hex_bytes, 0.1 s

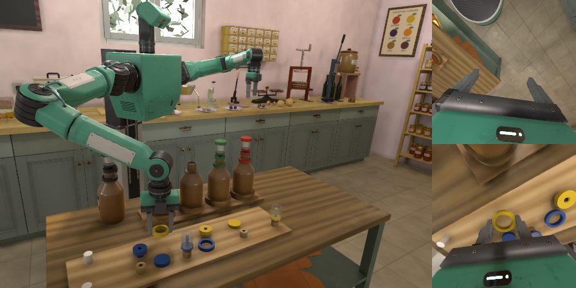R -148 514 752, 0 100 0, 98 0 22, 49. L 206 197 1581, 0 100 0, 41 0 91, 110. Base. Camera 578, 1 30 95, 100 -4 0

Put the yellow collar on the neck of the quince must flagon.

88E8597057F27F17A8A47800800800800800800000800800800
